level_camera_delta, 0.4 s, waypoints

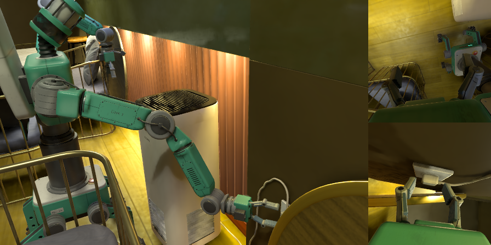R 256 672 787, 90 0 -43, 0 -100 1, 60. L -424 355 1610, 0 100 0, 42 0 -91, 116. Base. Camera 1156, -2 38 93, 100 6 0

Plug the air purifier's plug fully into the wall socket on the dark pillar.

R434500519500500500500 L500500500 B500500500
